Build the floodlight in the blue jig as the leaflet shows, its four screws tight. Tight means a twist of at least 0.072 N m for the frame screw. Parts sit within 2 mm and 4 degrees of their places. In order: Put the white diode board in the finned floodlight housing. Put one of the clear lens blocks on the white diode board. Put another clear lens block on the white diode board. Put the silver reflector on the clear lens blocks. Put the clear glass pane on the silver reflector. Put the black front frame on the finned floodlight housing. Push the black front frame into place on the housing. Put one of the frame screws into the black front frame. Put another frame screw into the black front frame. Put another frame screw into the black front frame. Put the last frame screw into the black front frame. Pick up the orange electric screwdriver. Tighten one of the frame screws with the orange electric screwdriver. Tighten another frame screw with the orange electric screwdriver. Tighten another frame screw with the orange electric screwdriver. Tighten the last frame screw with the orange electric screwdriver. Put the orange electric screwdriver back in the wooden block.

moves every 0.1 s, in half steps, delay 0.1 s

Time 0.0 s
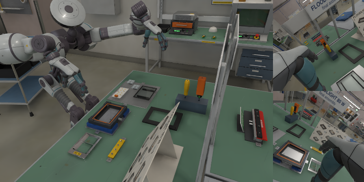C531 R414624466500600500587500450119t521486652i530630654m506630655e278585489 L523605565499600500413499550119t522514652i530370654m506370654e500600683

hold
B504498500
B515494500
B529488500
B542483500
B551480500
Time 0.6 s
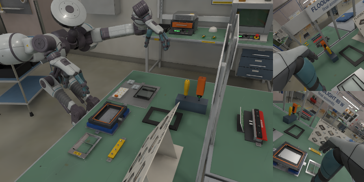C531 R419623461500600499587499450119t521486652i530630654m506630655e282585484 L528604560500600499413500550119t522514652i530370654m506370654e504600678

B555478500
B554478500
B548481500
B538485499
B524490499
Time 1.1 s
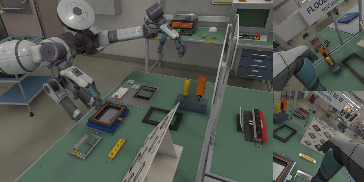C531 R438624436499600500587501450119t521486652i530630654m506630655e300585461 L547606535499600500413499550119t522514652i530370654m506370654e522600655

B510496500
hold
hold
hold
hold
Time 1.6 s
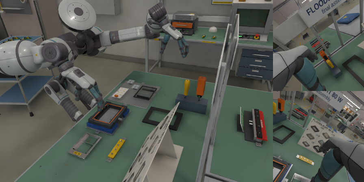C531 R440623434500600500587500450119t521486652i530630654m506630655e304585456 L549605532500600500413500550119t522514652i530370654m506370654e527600649

hold
hold
hold
hold
hold
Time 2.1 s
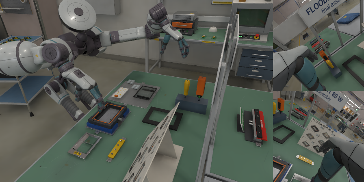C531 R441624433500600500587500450119t521486652i530630654m506630655e304585456 L550605532499600500413499550119t522514652i530370654m506370654e527600649

hold
R500498500 L500498500
R500490500e499490502 L499488502e500508491
R499478502e499476502 L497476501e498510484
R499468502e497464503 L498468499e497500483
